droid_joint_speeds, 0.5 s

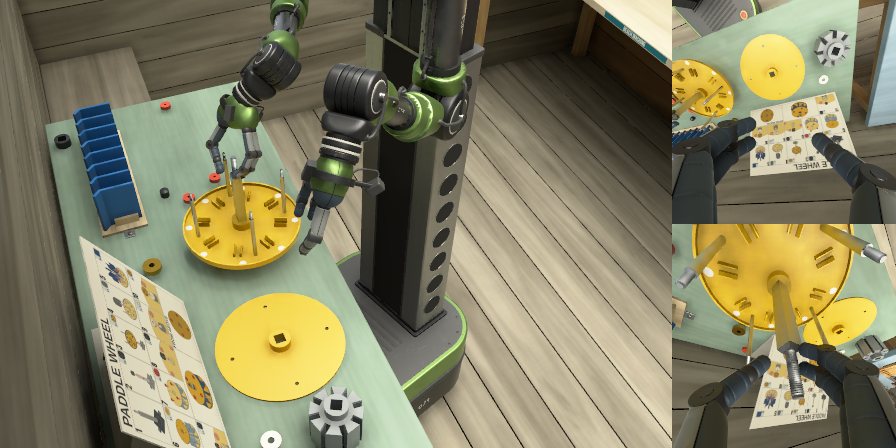R joints -47 -29 121 -47 -80 -53, 355 -74 219, 48 30 -82, -45 89 6, 29, tips 0 -23 146, 12 24 147, -12 22 147. L joints 16 -7 139 -8 -89 -141, 444 300 393, 26 -23 -94, 64 77 0, 60, tips 0 39 145, 12 -38 147, -12 -38 147. Torso joints 816. Base. Camera 932 955 1230, -45 -54 -71, -76 65 -1

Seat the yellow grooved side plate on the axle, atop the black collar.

[0.00, 0.09, -0.55, -0.09, 0.30, 0.35, 0.88, 0.000, 0.000, 0.000, 0.000, -0.007, -0.001, 0.000, 0.000, 0.000, 0.00, 0.00, 0.00, 0.00, 0.00, 0.00, 0.52, 0.000, 0.000, 0.000, 0.000, 0.000, 0.000, 0.000, 0.000, 0.000, 0.000, 0.000, 0.000, 0.000]
